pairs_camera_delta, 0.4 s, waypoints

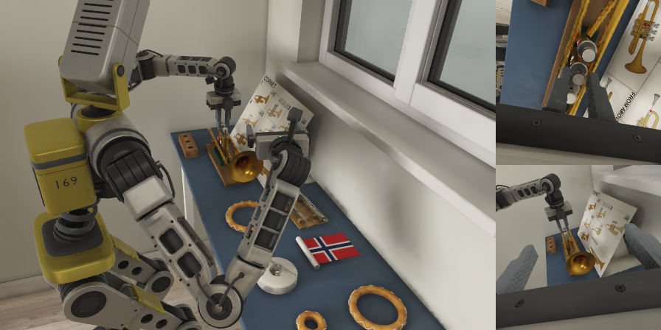R 64 -88 950, -10 -45 89, 99 -5 9, 110. L -89 -150 1408, -7 80 60, 90 -21 39, 22. Base. Camera 763, 2 -86 -52

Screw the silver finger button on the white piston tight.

R: position x=+0 y=+0 z=+0 | L: position x=+0 y=+0 z=+0 rotation rx=-4.6 ry=-23.9 rz=-18.9 | base forward=+0 left=+0 turn_left=+0.0
